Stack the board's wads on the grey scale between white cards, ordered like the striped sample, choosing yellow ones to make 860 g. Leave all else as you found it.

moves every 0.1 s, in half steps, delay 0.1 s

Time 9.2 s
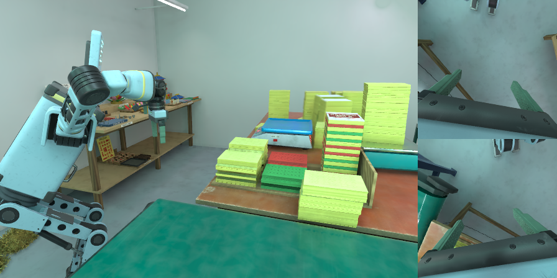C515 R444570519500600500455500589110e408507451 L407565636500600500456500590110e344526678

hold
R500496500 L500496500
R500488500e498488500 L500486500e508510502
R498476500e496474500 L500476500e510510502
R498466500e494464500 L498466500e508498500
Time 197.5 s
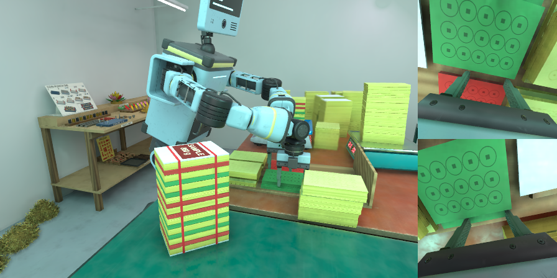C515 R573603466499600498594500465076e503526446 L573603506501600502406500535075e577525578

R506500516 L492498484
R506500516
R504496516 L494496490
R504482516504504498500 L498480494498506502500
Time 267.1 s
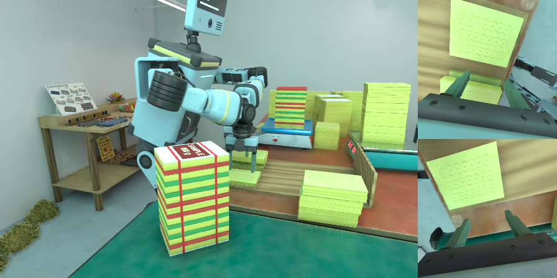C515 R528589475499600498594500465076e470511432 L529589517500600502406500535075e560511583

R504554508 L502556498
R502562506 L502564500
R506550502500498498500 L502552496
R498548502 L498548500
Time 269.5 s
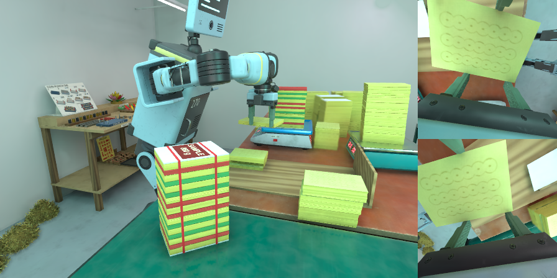C515 R552551506499600497581500441076e503496447 L560551541502600502419500558075e573492613

R547420561502512498500 L553420547498510502500
R547422559502510498500 L553422545498510500500
R549422559502510498500 L553422545500510500500
R549422559502510498500 L553420547500508500500
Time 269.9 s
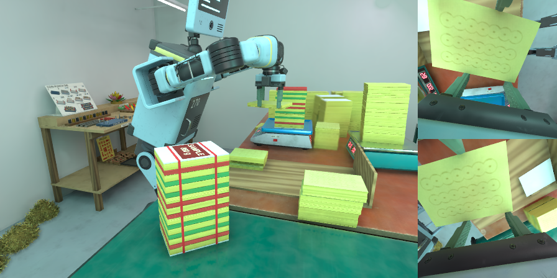C515 R562535518498600497576500436076e513488459 L572535552502600502424500565075e574485626

R549422561502510498500 L553422549498508500500
R547426559502508498500 L551426547498508502500
R543432553502508498500 L545432541498506500500
R525458535 L526458523500504500500
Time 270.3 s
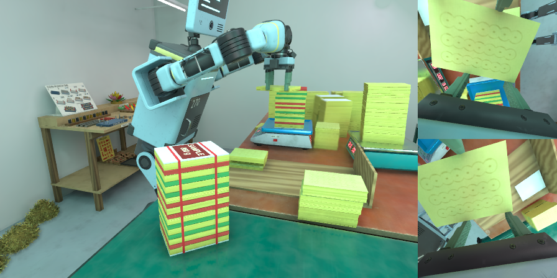C515 R572519530498600498573500431076e521480474 L584518563501600502427500569075e572480635

L506484504
hold
R502498502
hold
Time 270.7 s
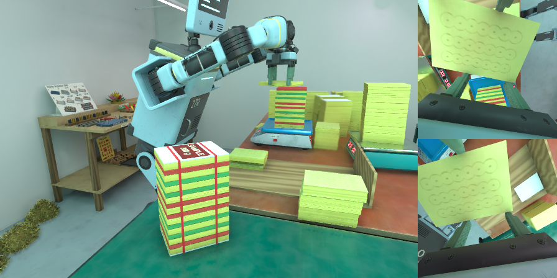C515 R574515532498600498572500430076e523477480 L586515565502600502428499570075e572479637

hold
B501501503
B505502514
B511505529
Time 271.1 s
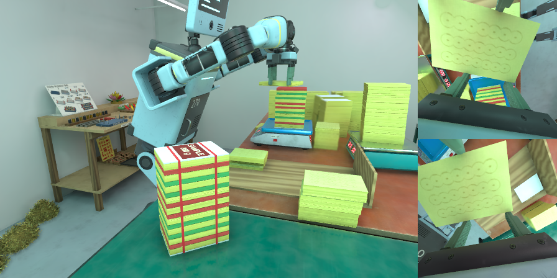C515 R574515533498600498572500431076e523477480 L587515566502600502428500569075e572479637

B517508544
B522511556
B525513564
B526514569
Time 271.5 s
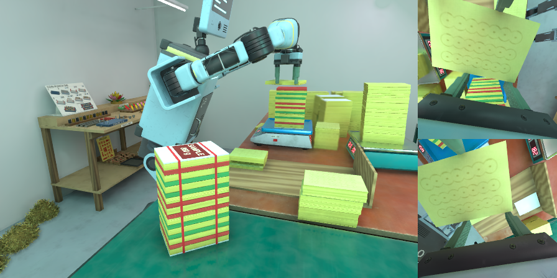C515 R589515551499600498581500442076e542477489 L596515585501600503418500558075e571479652

B525513568
B523512563
B520510554
B516508543
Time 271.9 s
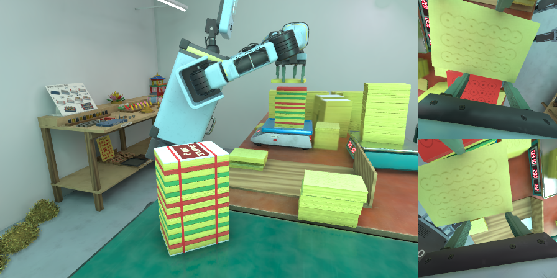C515 R603515580499600498591500460076e571477510 L604515615501600503408500540075e565479675

B511505528
R496496502 B505502512
hold
hold
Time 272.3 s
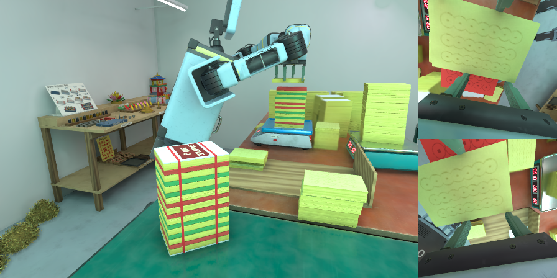C515 R607516591499600497594500466076e582477521 L605515626500600503406500534075e561479685

hold
hold
hold
hold
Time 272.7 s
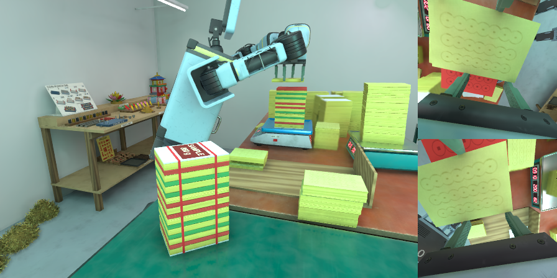C515 R607515590499600498594500466076e582477521 L605515625501600503406500534075e562479684

hold
hold
hold
hold
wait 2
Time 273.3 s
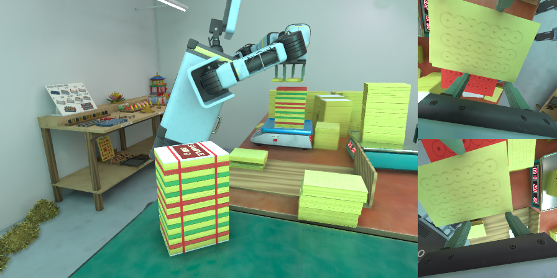C515 R607515590499600498594500466076e582477521 L605515625501600503406500534075e562479685

R517500534 L515500524
R535504565 L535504555
R544512581 L544514573
R544520581 L545520571
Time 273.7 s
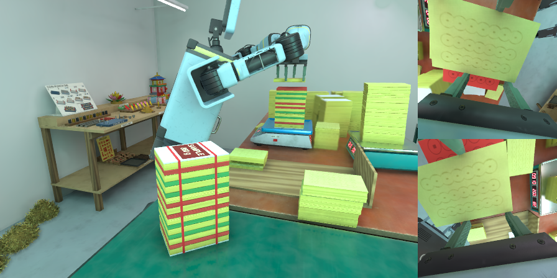C515 R612516598499600498594500466076e582478529 L610516633500600503406499534075e561480687

R533530563500500498500 L533528553
R521536540 L519534530
R512532520 L510532512
R504526508 L504526502
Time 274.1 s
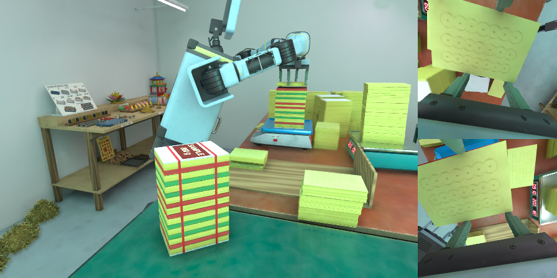C515 R618523609499600497594500466076e581482545 L616522644500600502406500534075e560485692

R498514498 L502514504
R492504490 L504506510
R492502482 L506502518
R494496482 L506494518
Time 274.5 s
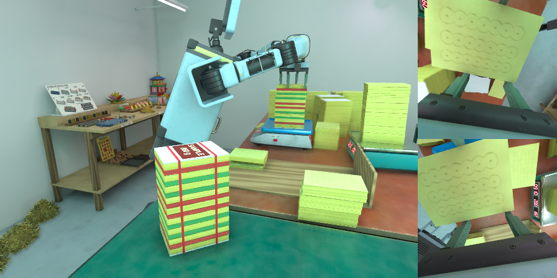C515 R618526608499600498594500466076e582484544 L617525646500600502406500534075e560487693

R498468490 L504466510
R502436494500498500500 L502438500500498500500
R510418482500492500500e488480510 L500420484500492500500e497444470
R523420464500486502500e484464506 L501420464500484498500e501434454
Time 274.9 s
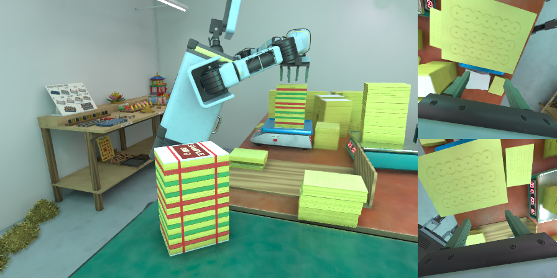C515 R618516605500600498595500467076e581480542 L618516647500600502405500533075e559484692

R539444439498480502500 L509440438502480498500e511450438
R550468421498476500500 L516470420502478500500
R554500413500478500500 L520500410500476500500
R554516411500478500500 L522518408500478500500
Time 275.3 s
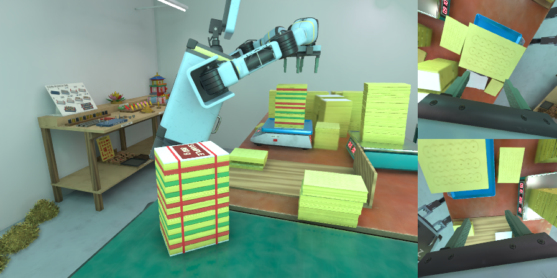C515 R626506591499600497598500483076e579475539 L620505633500600503402500517075e562473679

R550530415498478500500 L520532408500480500500
R546540421498480500500 L518542412500480500500
R546552423498480500500 L518552416500480500500
R546562427500482500500 L518560420500480500500
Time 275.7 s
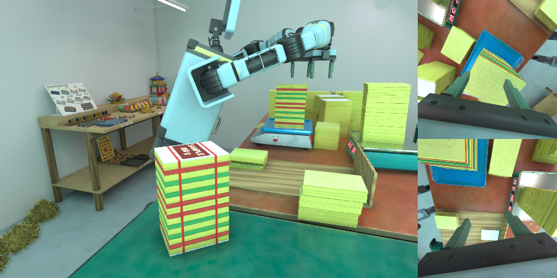C515 R637513573500600497600500499076e583479526 L624513613500600503400499501075e568475663

R539570437500482500500 L513570428500482498500
R535576447500482500500 L511578438500484498500
R527582463498484500500 L505584454500484500500
R518580478498486500500 L501578470500486500500
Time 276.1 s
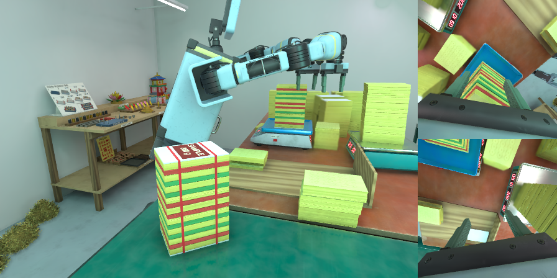C515 R646529559500600497599500512076e585488516 L627529598499600503401500487075e572483650

R510548490 L500548486
R504514498 L500514496
hold
L498500500500500500500
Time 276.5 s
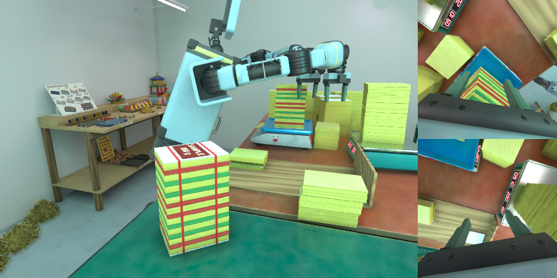C515 R648538557500600496599500517076e586493514 L627538595500600504402500483075e574488648

R500500500 B500500499
B501497492
B502493479
B504488465
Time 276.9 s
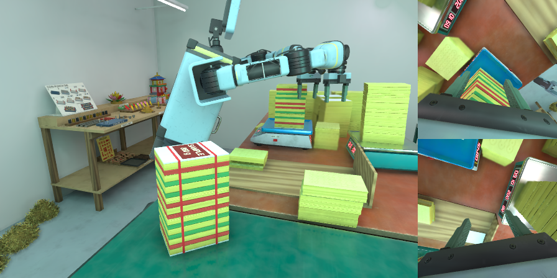C515 R647538554500600496599500515076e586493513 L628538592500600503401500484075e574488647

B506483452
B507479442
B507476434
B507475430
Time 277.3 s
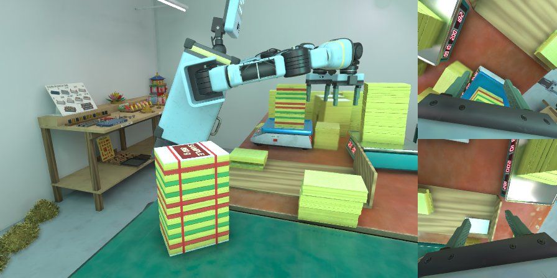C515 R644538522500600496600500500076e578493493 L630538562500600504400500500075e585488627

B507475428
B507476431
B506478437
B506480445
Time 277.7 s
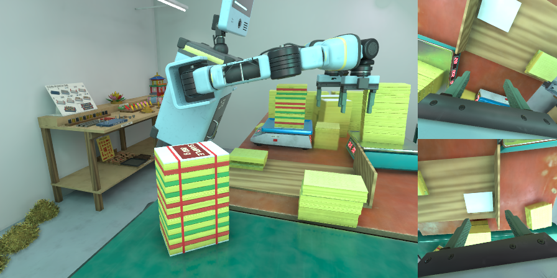C515 R630538478499600496598500478076e560493464 L626538521501600504402500521075e595488594

B505484456
B503490469
B501495483
hold
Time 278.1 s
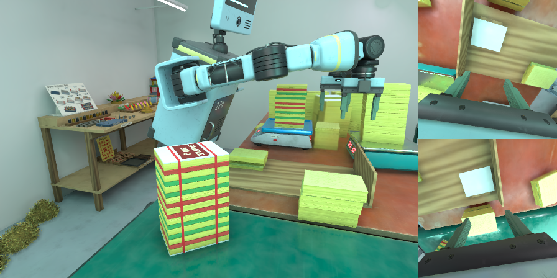C515 R618538455499600497594500467076e544493448 L619538498501600504406500533075e598488572

hold
hold
hold
hold
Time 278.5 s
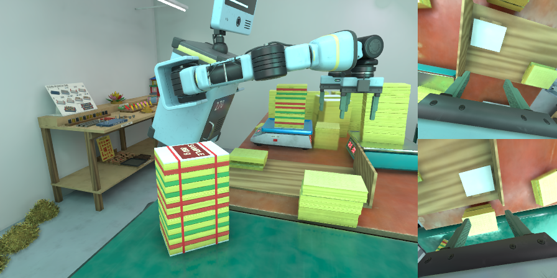C515 R618538456498600496594500467076e544493448 L619538499501600503406500533075e598488571

hold
hold
R498536500 L500536500
R496574498 L498574498
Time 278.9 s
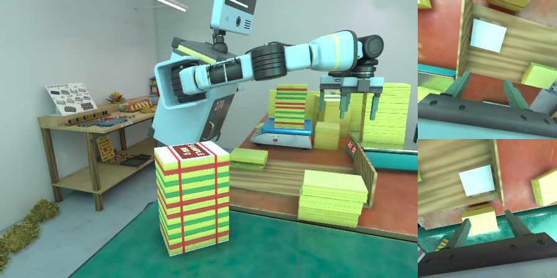C515 R618538456499600496594500467076e544493448 L619538498501600503406500533075e598488571

R496600496 L498600496
R498602498 L498602496500502500500
R496606500 L498606498
R498604500500502500500 L498606498
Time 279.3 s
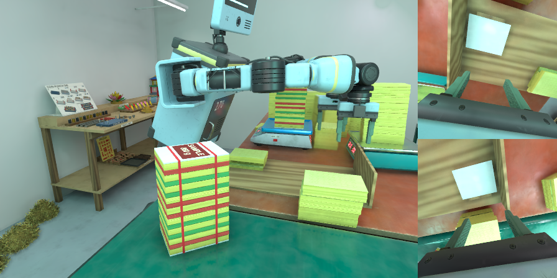C515 R617560455498600496594500466076e543503444 L619560498501600504406500534075e600498571

R498606498 L498606498
R498604500 L498604498
R498596500 L500596500
R498584500 L500584500
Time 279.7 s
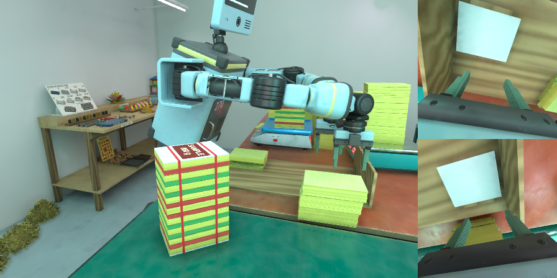C515 R617581455498600496594501465076e543514445 L618581497501600504406500534075e600511569

R500548500500500498500 L500548500
hold
R500498500
hold
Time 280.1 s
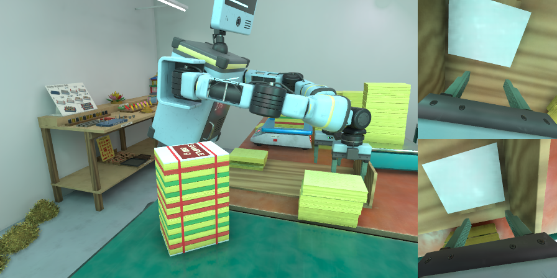C515 R617592455499600496594500465076e543521446 L618592497501600504406500534075e599517568

L500500500
hold
hold
R500522498 L494520494
R498544496 L490540488
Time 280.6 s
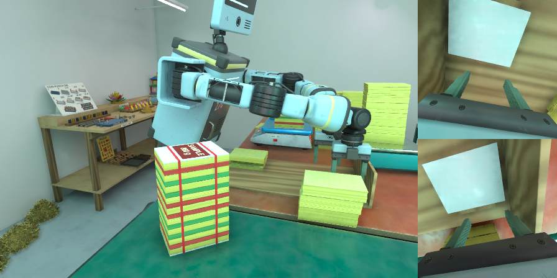C515 R617592455499600496594500465076e543521446 L618592497501600503406500534075e599517568

R498548498 L492546490
R500536498500498500500 L500536496
R500528500 L500528500
R500520502 L498522500
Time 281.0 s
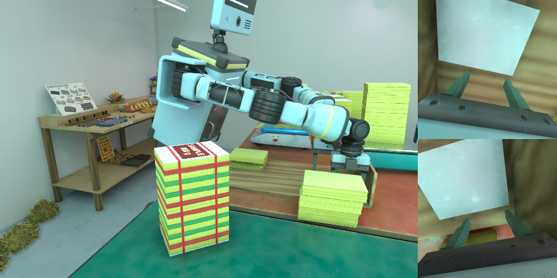C515 R617602454498600497594500466076e544525448 L617601496501600504406500534075e596523565

R502510508 L498512492
R506504514 L494504486
R506502514 L494500488
R504502508 L498500492
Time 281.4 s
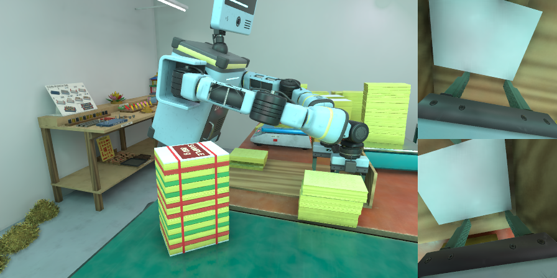C515 R617604456498600496594500466076e545527450 L617604494501600504406500534075e594525562

L496500492498502500500
R502498510 L496496492
R498480512502506498500 L498478494498506500500
R494458514502510498500 L500454498498512500500
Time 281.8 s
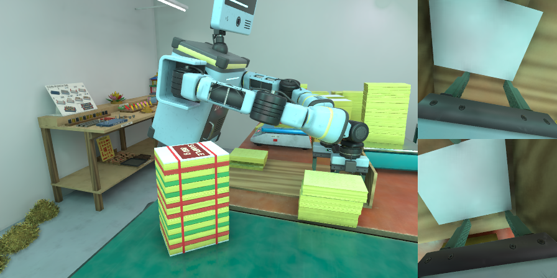C515 R617603456498600495594500466076e545527450 L617603494502600504406500534075e594525562

R488430522504514498500 L500428504498516502500
R481410530504520498500 L498410512498520502500
R477400536504522500500e485440470 L496400516496522502500e529430539
R475400537502520500500 L494400518496522502500
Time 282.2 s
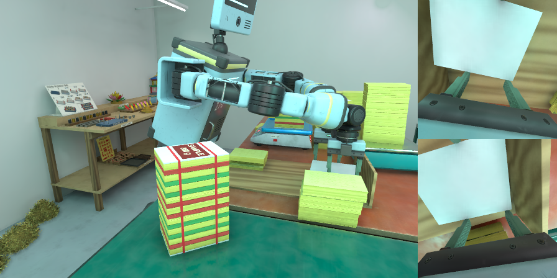C515 R613587459498600496589500455076e542519444 L617587497502600504411500545075e599516567

R475396537502520500500 L492396518498520502500
R475396539504520498500 L490396520498520502500
R477396540504518498500 L490396520498520502500
R479396540504516500500 L490396520498518502500
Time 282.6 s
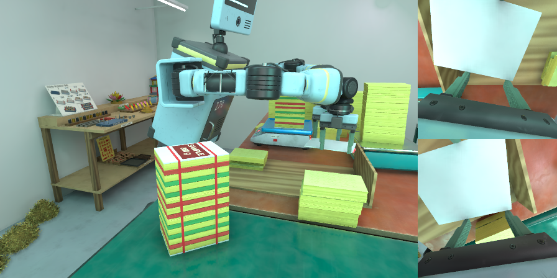C515 R608568465498600496583499444076e538507439 L617568502503600504417500556075e603502575

R479396540504516498500 L490396518498518502500
R477396540504516498500 L488396518498518502500
R479396540502516500500 L486398520498516502500
R479394542502516500500e496440514 L486396520498516502500
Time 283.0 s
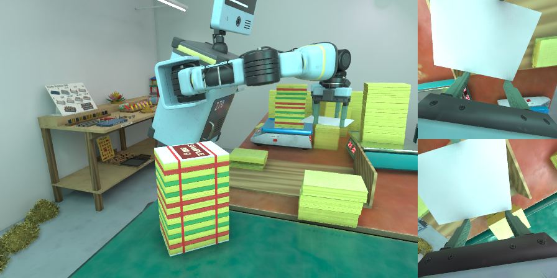C515 R603547471497600496576500435076e536497438 L616546508504600504424500565075e604490582

R481396542504514498500 L486396520498516504500
R481396540504514498500 L484398520498514504500
R481400538502512498500e492432524 L484402518498512502500e484448516
R485412536502510498500e489434526 L484414516498510502500
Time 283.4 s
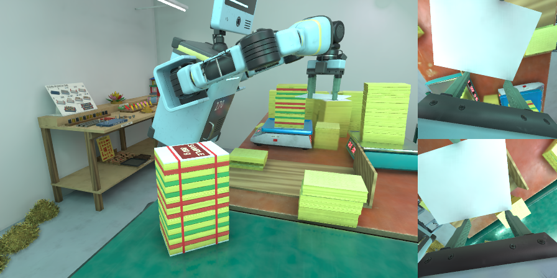C515 R597522479496600497568500427076e536485442 L614521514504600503432500573075e603480587

R491444526 L488444508
R500480514 L492480498498504504500
hold
L494500492498502502500
